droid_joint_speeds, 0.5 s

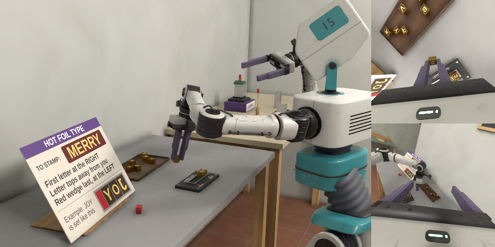R joints 78 18 -30 123 -109 76 11, 396 73 399, 39 90 -22, 91 -33 26, 128. L joints 105 71 -94 105 -95 96 25, 461 417 83, 15 15 -98, -12 -98 -16, 25. Torso joints 275. Base. Camera -892 1556 644, 73 -64 -23, -66 -76 1

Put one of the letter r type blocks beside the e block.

[0.00, 0.00, 0.00, 0.00, 0.00, 0.00, 0.00, 0.00, 0.06, 0.00, -0.07, 0.17, 0.19, 0.31, -1.11, 0.88, 0.001, 0.000, 0.000, 0.000]
